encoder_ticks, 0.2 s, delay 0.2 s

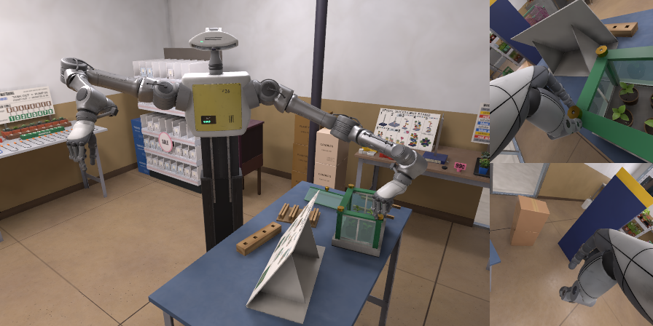R joints 51 109 -60 136 60 -54 72, 521 -453 440, 0 0 -100, 98 -21 0, 21, tips 14 24 134, 17 77 136, 7 47 80, -11 43 71. L joints 26 62 -13 60 99 -87 -86, 555 606 181, 0 0 -100, -31 95 1, 9, tips 16 -33 134, 17 -69 136, 7 -48 69, -11 -45 62. Torso joints 897. Base. Camera 1614 0 851, -93 7 -37, 9 100 -2
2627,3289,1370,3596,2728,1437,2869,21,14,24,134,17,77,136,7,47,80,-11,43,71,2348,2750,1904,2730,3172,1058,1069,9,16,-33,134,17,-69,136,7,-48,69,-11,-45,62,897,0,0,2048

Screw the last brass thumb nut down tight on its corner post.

2627,3290,1370,3596,2728,1438,2869,21,14,24,134,16,77,135,7,47,80,-11,43,71,2275,2769,1940,2828,3166,1153,1225,12,15,-30,134,16,-72,136,7,-47,71,-11,-45,62,897,0,0,2048
